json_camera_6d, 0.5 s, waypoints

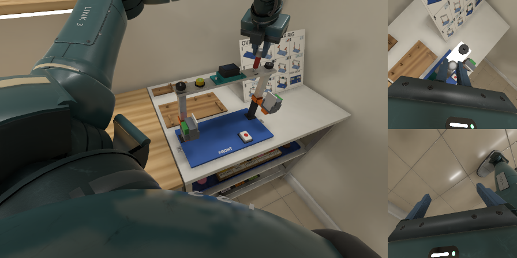R 333 773 514, 1 66 75, -100 -2 3, 110. L 214 -249 510, 29 27 92, 80 46 -39, 20. Base. Head 43 49. Camera 1326, 0 -66 -75
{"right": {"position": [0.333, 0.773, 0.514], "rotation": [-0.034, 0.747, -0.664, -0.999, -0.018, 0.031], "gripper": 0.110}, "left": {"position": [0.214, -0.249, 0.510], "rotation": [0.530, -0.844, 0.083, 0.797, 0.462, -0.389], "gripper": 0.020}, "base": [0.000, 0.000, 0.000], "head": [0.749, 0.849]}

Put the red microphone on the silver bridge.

{"right": {"position": [0.334, 0.773, 0.514], "rotation": [-0.035, 0.747, -0.664, -0.999, -0.019, 0.032], "gripper": 0.110}, "left": {"position": [0.214, -0.243, 0.518], "rotation": [0.530, -0.844, 0.082, 0.797, 0.463, -0.389], "gripper": 0.000}, "base": [0.000, 0.000, 0.000], "head": [0.749, 0.849]}
